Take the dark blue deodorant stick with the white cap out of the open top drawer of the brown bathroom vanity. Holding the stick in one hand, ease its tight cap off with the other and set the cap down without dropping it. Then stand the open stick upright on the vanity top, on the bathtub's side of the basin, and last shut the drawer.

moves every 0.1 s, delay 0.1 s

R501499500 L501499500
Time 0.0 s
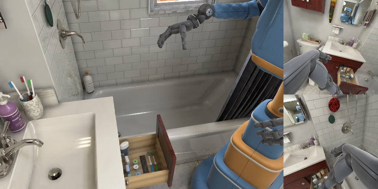C539 R534606470471566430408501540096t517487622i529606624m506607625r482607621e647575509 L593606352458568560580497559096t517513622i529394624m506393625r482393621e709591337

Rm500498500
Rm500481499r501490501
Rm500456486r504458495
Ri500499500m500444464r505437468
Rm500457457r504448448
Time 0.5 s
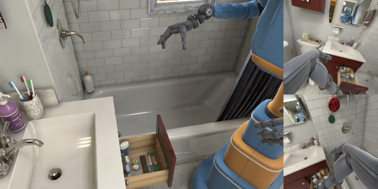C539 R534606470471566430408501540086t517487622i529606624m506574618r485579621e647575508 L593606352458568560580497559096t517513622i529394624m506393625r482393621e709591337

Rm500481468r501475453
Rm500495486
Rm500498494r500500492
Rm500500495
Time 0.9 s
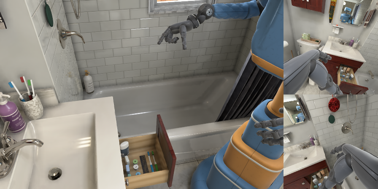C539 R534606470471566430408501540071t517487622i529605624m506544579r487540568e647575508 L593606352458568560580497559096t517513622i529394624m506393625r482393621e709591337

hold
Lr501511502
Lr504542495
Lr505563468
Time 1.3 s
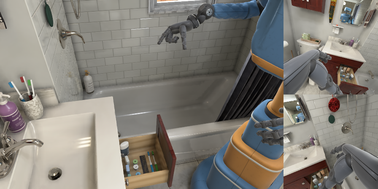C539 R534606470471566430408501540071t517487622i529605624m506544575r487540567e647575508 L593606352458568560580497559096t517513622i529394624m506393625r483399622e709591337

Lr504553450
Lr501525456
hold
Lr500501493
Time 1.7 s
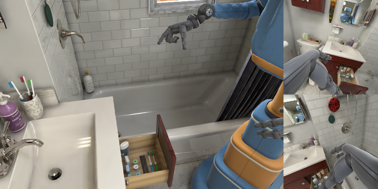C539 R534606470471566430408501540071t517487622i529605624m506544575r487540567e647575508 L593606352458568560580497559096t517513622i529394624m506393625r487460574e709591337

Lr500500495
R501500500 L500500500r500499496
R501503500e500504500 L500503500e500505501
R500507500e500509500 L501507500e500509502
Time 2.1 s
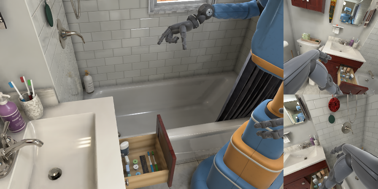C539 R534606470471566430408501540071t517487622i529605624m506544575r487540567e647575508 L593607352458568560580497559096t517513622i529394624m506393625r487460568e709591337

R500510500e500512500 L501511501e500513502
R501513501e500515500 L501514500e500516501
R501518501e500518500 L501517500e500520501
R501521500e500520499 L501520500e500521502
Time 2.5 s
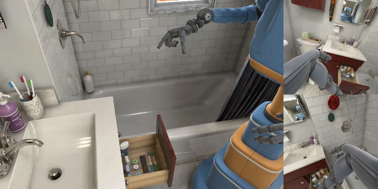C539 R534612470471566430408501540071t517487622i529605624m506544575r487540567e647580508 L593613352458568560580497559096t517513622i529394624m506393625r487460567e709596338

R501524499e500520499 L500524500e500521503
R501523500e500519499 L500523500e500521502
R500521501e500519500 L501521501e500521501
R500519500e500519500 L501519500e500521501
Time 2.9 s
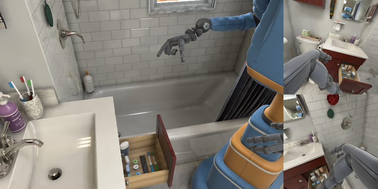C539 R534623470471566430408501540071t517487622i529605624m506544575r487540567e647589508 L593623352458568560580497559096t517513622i529394624m506393625r487460567e709606339

R501518500e500519500 L501518500e500521500
R501518500e500519500 L501519500e500521500
R501519500e500519500 L501520500e500521500
R501520500e500519499 L500520500e500521501
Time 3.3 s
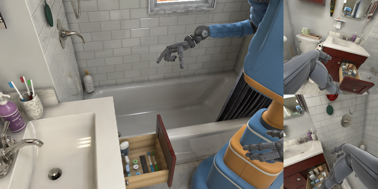C539 R534632470471566430408501540071t517487622i529605624m506544575r487540567e647597508 L593633352458568560580497559096t517513622i529394624m506393625r487460567e709615339

R501519500e500518499 L500519500e499521501
R500518500e499518500 L501518500e500520500
R500519501e499518500 L501520500e500520500
R501519501e500518500 L501520500e500520500
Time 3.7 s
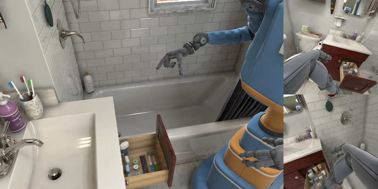C539 R534641470471566430408501540071t517487622i529605624m506544575r487540567e647606508 L593642352458568560580497559096t517513622i529394624m506393625r487460567e709624339

R501518500e500517500 L501518501e500521500
R501519500e499518500 L501519500e500521501
R501519500e499518500 L501519500e499521501
R501520500e499517500 L500519500e499521500
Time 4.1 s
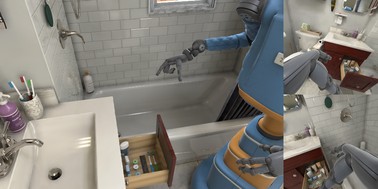C539 R534651470471566430408502540071t517487622i529605624m506544575r487540567e647614508 L593651352458568560580497559096t517513622i529394624m506393625r487460567e709634339

R500519500e499517500 L500519500e499521500
R500519500e499517500 L501519500e500521500
R501519500e500517500 L501520500e500521500
R501520500e500516500 L501520500e500521500
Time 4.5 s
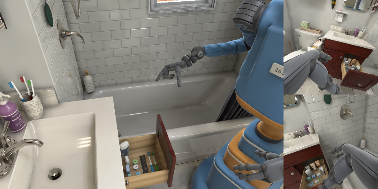C539 R534660470471566431408501540071t517487622i529605624m506544575r487540567e646621508 L593660352458568560580497559096t517513622i529394624m506393625r487460567e709643339

R501519501e499516500 L501519500e499521501
R501520501e499516500 L501519501e499521501
R501519500e499515500 L500519501e499521500
R501518500e499515500 L500519500e499521500
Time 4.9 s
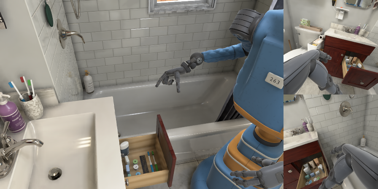C539 R534669470471566431408501540071t517487622i529605624m506544575r487540567e646629508 L593669352458568560580497559096t517513622i529394624m506393625r487460567e709653340

R501519500e499515500 L501519500e500521500
R501520500e499515500 L501520501e500521501
R501519500e498514500 L501519500e500521501
R501518501e498513501 L501517500e499521501
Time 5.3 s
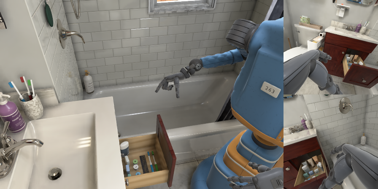C539 R534678470471566431408501540071t517487622i529605624m506544575r487540567e646635508 L593679352458568560580497559096t517513622i529394624m506393625r487460567e709662340

R501515501e499512501 L501515501e499521500
R500511500e499510501 L501512501e498519500
R500507500e499507501 L501507500e499513500
R501503500 L501503500e500506501
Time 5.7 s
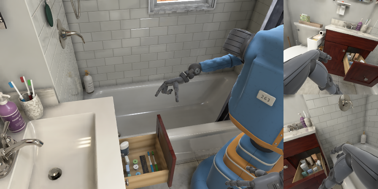C539 R534685470471566431408501540071t517487622i529605624m506544575r487540567e646641508 L593685352458568560580497559096t517513622i529394624m506393625r487460567e709671340

hold
hold
hold
hold
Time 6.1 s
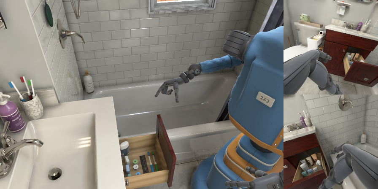C539 R534685470471566430408501540071t517487622i529605624m506544575r487540567e646641508 L593685352458568560580497559096t517513622i529394624m506393625r487460567e709673340

hold
R492499502506497499500t500504501i499491501 L493499503501500502500t500496501i500504501m500504500
R482499503511495498500t500510502i499485502 L485500506501500505500t500490502i499509501m500510500
R477499502514494498500t500511501i499491501 L477501508502500507500t500489502i499511501m500512500
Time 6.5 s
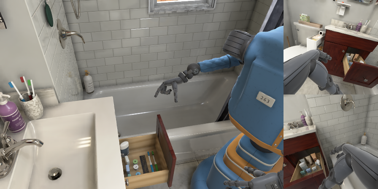C539 R531685470474570434407500537066t517489623i528600624m506544575r487540567e644642509 L591685353457566561581498559096t517511623i529397624m506395625r487460567e707673341

R476499501515492499500i500494500 L471501509503501510500t500488501i499512500m500512500
R476499499515492499500t500505500i500497500 L466501511503501512500t500489500i499511500m500512500
R476499497515492498500t500502500i500499500 L462502512504501513500t500491500i499511500m500512500
R477500494515491499500t500510501i499492501m500500499r500500498 L459502512506501514500t500490500i500505500m500510500
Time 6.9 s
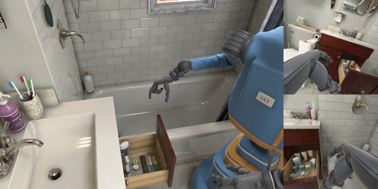C539 R521686471483584449403496525051t517500623i528591625m506544575r487540567e629647514 L576686358448556564581508558068t517496624i527412625m506411625r487460567e699676344

R477502490515490500500t500503500i500499500m500499500r500500499 L458501511506502514500t500496500i500504500m500505500
R478503486514489500500t500506500i500495500 L459499511506503513500t500498500i500503500m500503500
R479504484514489500500t500498499i501503499m500500501r500500501 L458496509507504511500t500498500
R481506480513489501500t500498500 L458490507507505507500i500501500m500502500
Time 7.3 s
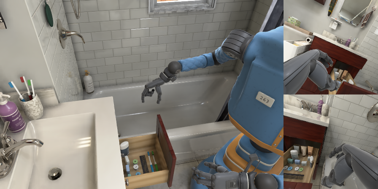C539 R510688466490594467401493508043t517506624i527587625m506543575r487540566e611649518 L557686363441538571581519556056t517490624i527418625m506418625r487460567e684676340

R482508477513488502500 L460484505506506504500t500486499i500506500m500507499r500500498
R483510475513488503500 L462479503505506501500t500499500i500501500m500499500r500500499
R484513472513488503500 L463476501504507497500m500498500e450465470
R485515470513489503500 L465471502503508494500r500500501e452464477
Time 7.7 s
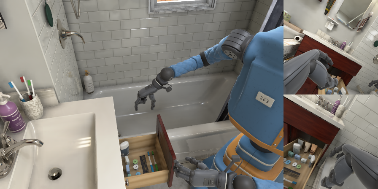C539 R502693456492599485401490488048t517503624i527590625m506544575r487540567e593650517 L538679366447529580585518550046t517483624i526421625m506421624r487460566e662667325

R486517470513489504500 L467469501502507492500e457467488
R487520470513490504500 L472472502502507492500e463472496
R486522471514491504500 L477474501502506493500
R486524473515492504500 L482479501501504494500
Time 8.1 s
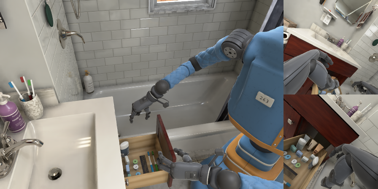C539 R495703444488599505405490470048t517503624i527590625m506544575r487540567e578653509 L524667366460531586591506541052t517488624i527419625m506419624r487460567e643652318

R487524475515492503500 L487483501500503495500
R487525479515493502500 L494490500
R487524482515495502500
R489521487514496502500 L502499500
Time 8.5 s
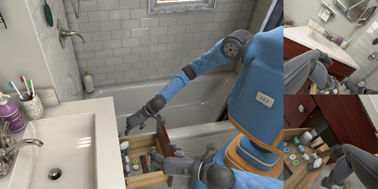C539 R487714434483595527409495458048t517503624i527590625m506544575r487540567e567659495 L519661367465533588593500537052t517488624i527419625m506419624r487460567e635645319

R491516491511497501500
R495508495506498500500 L502499501500500500500
hold
R501498500500500501500
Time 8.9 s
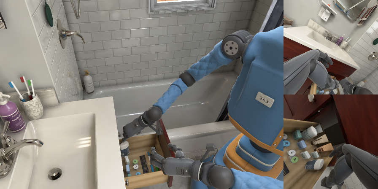C539 R484721431481590539411501454048t517503624i527590625m506544575r487540567e563662485 L519662367465533588593500537052t517488624i527419625m506419624r487460567e635645319

hold
hold
hold
hold
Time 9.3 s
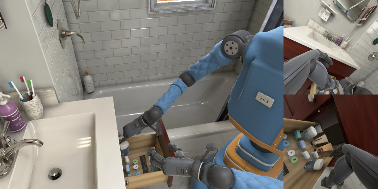C539 R484720431480590539411500454048t517503624i527590625m506544575r487540567e563662484 L519662367465533588593500537052t517488624i527419625m506419624r487460567e635645319

R502498500 L502497500
R503497500 L503496500
hold
hold
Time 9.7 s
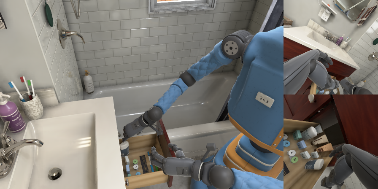C539 R484720431480590539411500454048t517503624i527590625m506544575r487540567e563662485 L520661367465533588593500537052t517488624i527419625m506419624r487460567e635645319

hold
R497503501
R493509501
R491514500
